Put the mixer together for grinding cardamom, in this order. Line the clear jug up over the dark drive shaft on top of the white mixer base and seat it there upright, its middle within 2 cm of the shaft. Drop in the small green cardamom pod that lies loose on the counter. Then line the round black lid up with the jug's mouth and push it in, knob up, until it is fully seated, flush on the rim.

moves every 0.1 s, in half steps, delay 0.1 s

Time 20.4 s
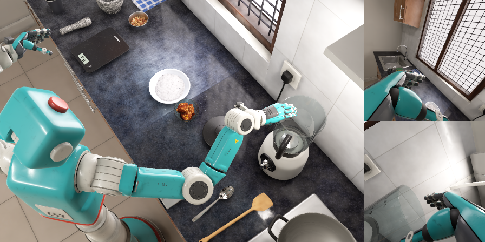C562 R560742381551585514577448538064t510492581i514569582m502570583r492570580l482569568e499742329 L407689408590538521526492404063t510508581i514431582m503430583r492430580l481431568e343711388

hold
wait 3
Rm500497500
Ri498500500m500486498r500490501l500497502
Rt500500499i497500499m501468487r500471495l501482504
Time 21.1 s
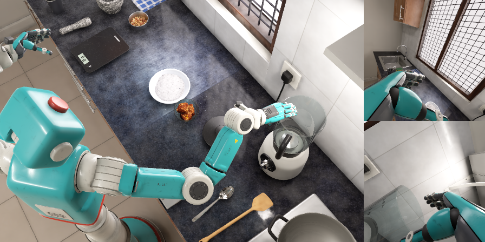C562 R560742381551585514577448538064t510492581i514569582m502565583r492568581l482568568e499742329 L407689408590538521526492404063t510508581i514431582m503430583r492430580l481431568e343711388

Rt500499498i496500498m501464472r502459476l504462494
Rm501475470r502468465l505461475
Rt500499499r502486470l503477469
hold
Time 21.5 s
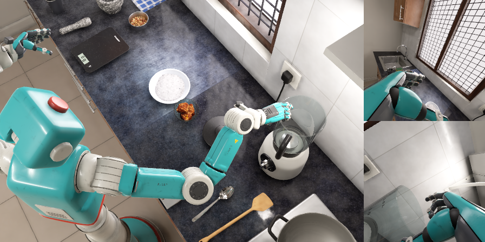C562 R560742381551585514577448538048t510492580i510569580m504529552r493526549l486525549e499742329 L407689408590538521526492404063t510508581i514431582m503430583r492430580l481431568e343711388

Rm500499497r500500495l500501491
R494498498t500502499i500498499
R480496493497492503500t500508496i500488493
R458494487493480508500t500512493l500500499
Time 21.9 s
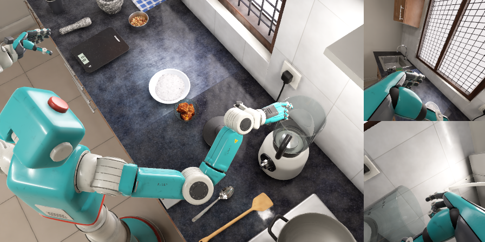C562 R559742381550586514576449540042t510495579i510565579m504528549r493526544l486526540e498742328 L407689408590538521526492404063t510508581i514431582m503430583r492430580l481431568e343711388

R441500483491464511500t500511493i500490494
R434510482488452514500t500509496i501491498
R439526484484446515500t500509498i501488500
R447540488484446515500t501510500i501493500
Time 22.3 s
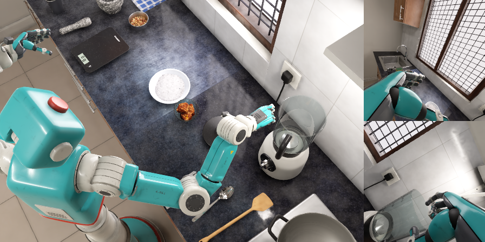C562 R547745378536591520564461566022t510508572i510550573m504528549r493526544l486526539e496747322 L407689408590538521526492404063t510508581i514431582m503430583r492430580l481431568e343711388

R455554490486446517500t500510498i501493497m500500499r500500499l500500499
R463564491486444517500t500503500i500498500m501500500r500500499l501500500
R467572492484444515500t500502499i501493498
R470580492484446515500t501510497i503486494m500500499r500500499l500500499
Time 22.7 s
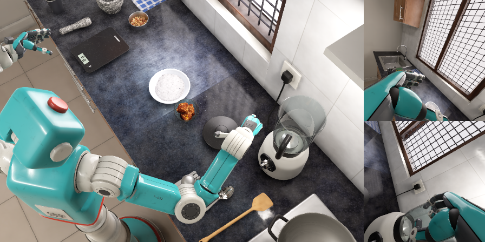C562 R538758376517597520535475590011t510515572i511544572m504528549r494526543l486526539e493751319 L407689408590538521526492404063t510508581i514431582m503430583r492430580l481431568e343711388

R467588492484446515500t501501500i500501501m499500500r500500501l500500501
R467592492486444517500l500500501
R464590492486446517500t500496502m500500501r500500501l500500501
R464588492485448514500
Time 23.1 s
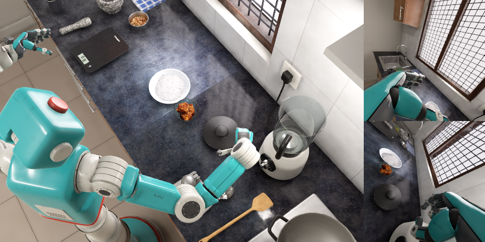C562 R531778375498599512499488599009t511517572i512544573m504528549r494526544l486526540e493752321 L407689408590538521526492404063t510508581i514431582m503430583r492430580l481431568e343711388

R468574494488458511500
R478554494492472509500
R487528497496484505500
hold
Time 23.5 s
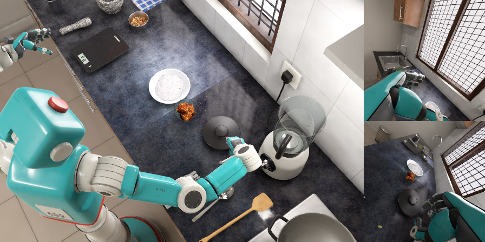C562 R527790374490599504477494597010t511517572i511545573m504528549r494526544l486526540e494752327 L407689408590538521526492404063t510508581i514431582m503430583r492430580l481431568e343711388

R497500497
R497498497
hold
R497500497 L497502497
R497508497e500510506 L497510497e506514505
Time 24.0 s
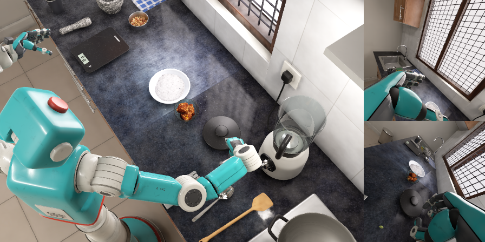C562 R527790374490599504477494597010t511517572i511545573m504528549r494526544l486526540e494752327 L407689408590538521526492404063t510508581i514431582m503430583r492430580l481431568e343711388

R497520497e500524506 L496520499e511530509
R496532499e500538506 L497532500e512542511
R497542497e499544507 L496544499e508550509
R497548497e498546509 L497552497e506554508
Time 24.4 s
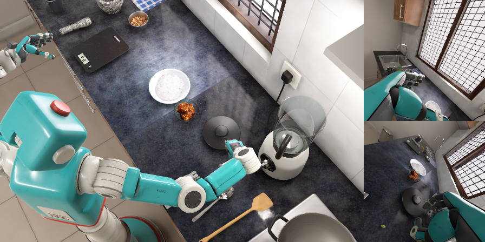C562 R527797374490599504477494597010t511517572i511545573m504528549r494526544l486526540e493760328 L407696408590539521526492404063t510508581i514431582m503430583r492430580l481431568e344719390

R497548497e498544509 L497548497e505552507
R496540499e500542506 L497540497e508544507
R497536497e502540504 L497538497e508542507
R497538497e500540506 L497540497e506544505
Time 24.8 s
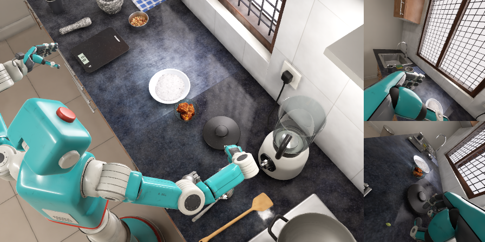C562 R527807374490599504477494597010t511517572i511545573m504528549r494526544l486526540e493769328 L407706408590538521526492404063t510508581i514431582m503430583r492430580l481431568e345729391

R497538497e500540506 L497538497e506544505
R496534499e502540504 L497536497e506540505
R497536497e502540504 L497538497e506542505
R497536497e502540504 L497538497e506542505
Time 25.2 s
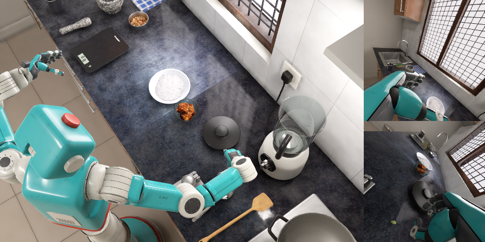C562 R527815374490599504477494597010t511517572i511545573m504528549r494526544l486526540e493777329 L407714408590538521526492404063t510508581i514431582m503430583r492430580l481431568e346738392

R497536497e502540504 L497538497e506542505
R496534499e502540504 L495536496e506542505
R496536499e500540506 L495538496e506542505
R497536497e500540506 L497538497e506542505
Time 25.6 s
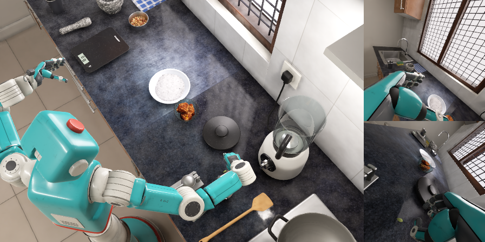C562 R527823374490599504477494597010t511517572i511545573m504528549r494526544l486526540e492786329 L407722408590538521526492404063t510508581i514431582m503430583r492430580l481431568e347747393

R497536497e502540504 L497538497e508542507
R497534497e500540503 L497534497e509540508
R497526497e502538501 L497526497e512534508
R497514497e502528501 L497514497e510522506
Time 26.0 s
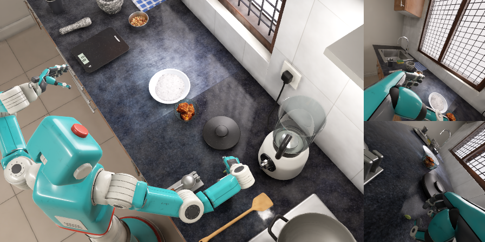C562 R527831374490599504477494597010t511517572i511545573m504528549r494526544l486526540e492795329 L407730408590538521526492404063t510508581i514431582m503430583r492430580l481431568e349755394

hold
hold
R496498499
hold
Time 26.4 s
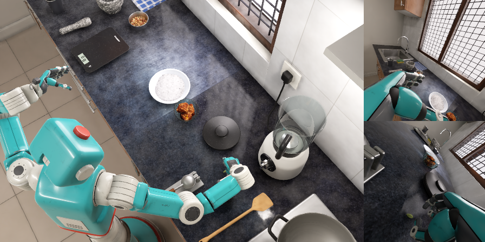C562 R527831374490599504477494597010t511517572i511545573m504528549r494526544l486526540e492796329 L407730408590538521526492404063t510508581i514431582m503430583r492430580l481431568e349756395

hold
R497508500500492500500
R499516502500484500500
R499524502500482500500
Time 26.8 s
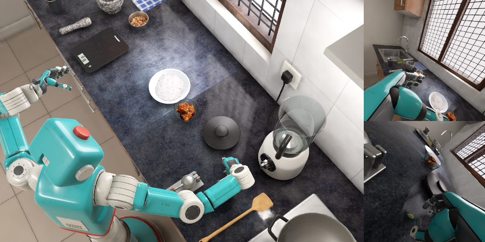C562 R527833374490599503471494596010t511517572i511545573m504528549r494526544l486526540e493795331 L407730408590538521526492404063t510508581i514431582m503430583r492430580l481431568e349756395

R499526502498486499500
R497526500498492499500
R496522499500496500500
hold
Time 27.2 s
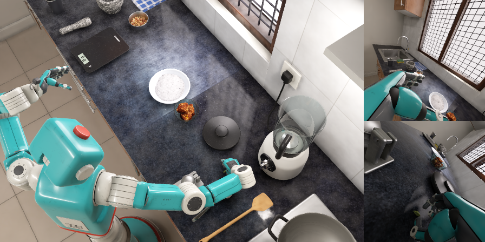C562 R527839375490599502465494593010t511517572i511545573m504528549r494526544l486526540e494794336 L407730408590538521526492404063t510508581i514431582m503430583r492430580l481431568e349756395

hold
R497498497
hold
hold
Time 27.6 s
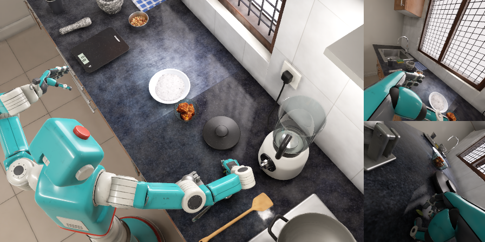C562 R527839375490599502465494593010t511517572i511545573m504528549r494526544l486526540e494793337 L407730408590538521526492404063t510508581i514431582m503430583r492430580l481431568e349756395

hold
R496500499
hold
R494502498
hold
R497502497
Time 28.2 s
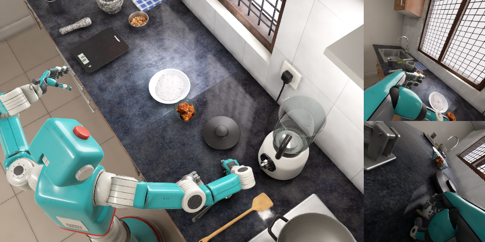C562 R527840375490599502465494593010t511517572i511545573m504528549r494526544l486526540e494793337 L407730408590538521526492404063t510508581i514431582m503430583r492430580l481431568e349756395

hold
R496502499
Rt500499501
hold
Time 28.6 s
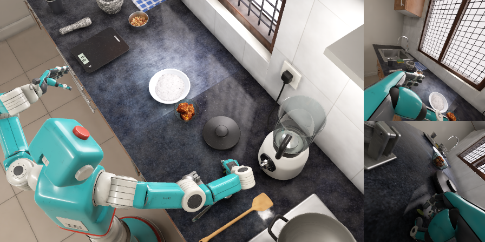C562 R527840375490599502465495593010t511517571i511545573m504528549r494526544l486526540e494793338 L407730408590538521526492404063t510508581i514431582m503430583r492430580l481431568e349756395

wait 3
R494502498
Rt501500502
hold
hold
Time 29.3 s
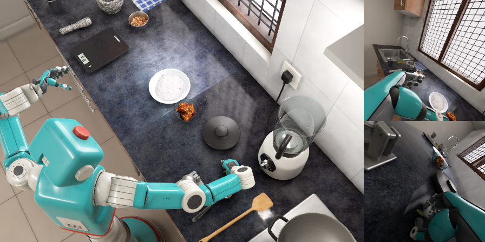C562 R527840375490599502465495593010t511517572i511545573m504528549r494526544l486526540e494793337 L407730408590538521526492404063t510508581i514431582m503430583r492430580l481431568e349756395

R494502498
hold
hold
Rt501504501i500495500
R494500498
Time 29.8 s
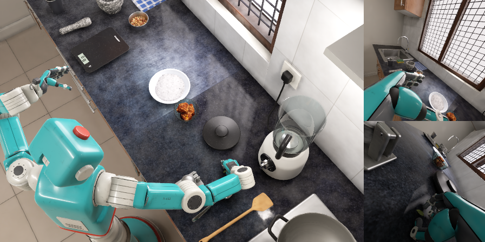C562 R527840375490599502465495593009t510517572i511544573m504528549r494526544l486526540e494794337 L407730408590538521526492404063t510508581i514431582m503430583r492430580l481431568e349756395

Rt501504500i501495500
Rt501503500i501495500
Ri501495500
Ri500495500
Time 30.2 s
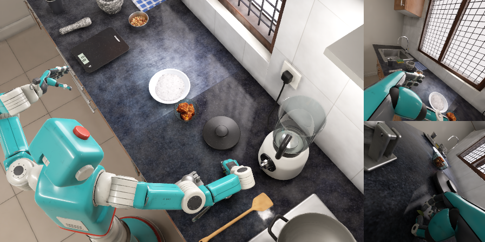C562 R527840375490599502465494593002t511521572i512537573m504528549r494526544l486526540e494794337 L407730408590538521526492404063t510508581i514431582m503430583r492430580l481431568e349756395

Rt500503500i500495499
R497502497t500501500i500499499
Rt500501499i500498498m500500499r500500499l500500499
Rm500500498r500500498l500500498
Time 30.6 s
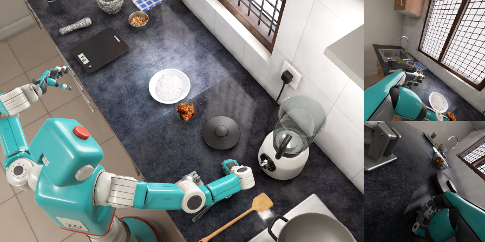C562 R527840375490599502465494593000t511522571i512536573m504528549r494526544l486526539e494794337 L407730408590538521526492404063t510508581i514431582m503430583r492430580l481431568e349756395

Rt500502500i500497499
R496502499m500500498r500500498
hold
hold
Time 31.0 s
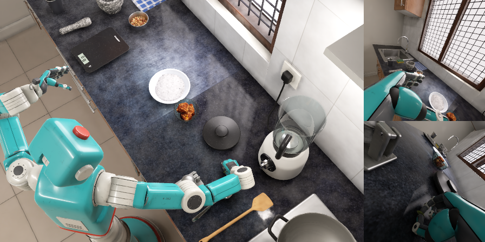C562 R527840375490599502465494593000t511522571i512535572m504528547r494526541l486526538e494794337 L407730408590538521526492404063t510508581i514431582m503430583r492430580l481431568e349756395

hold
hold
Rt500501500r500501499l501500499
hold
hold
